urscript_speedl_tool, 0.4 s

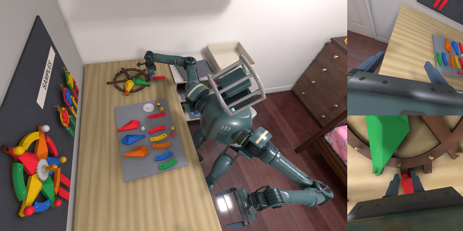R -134 1055 1151, 1 100 0, -27 0 96, 30. L 254 864 146, -76 64 -10, -23 -13 96, 110. Base. Camera 1077, 4 81 59, 100 -5 0

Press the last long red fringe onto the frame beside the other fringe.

speedl(in_tool([0.001, 0.000, -0.026, 0.00, 0.00, 0.00]), a=5) # right
rq_move(185) # right
speedl(in_tool([0.000, 0.000, 0.000, 0.00, 0.00, 0.00]), a=5) # left
rq_move(0) # left
set_base([0.000, 0.000, 0.000])
